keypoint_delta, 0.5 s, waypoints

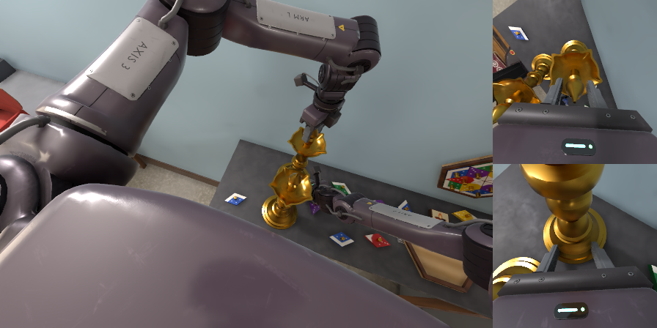R 214 785 341, -23 76 61, 94 0 35, 60. L 198 508 386, 0 100 0, 78 0 63, 44. Base. Camera 817, 0 88 48, 100 0 0

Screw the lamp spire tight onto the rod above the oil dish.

R501504500495501498503502501 L501500500436500522562500477 B500500500
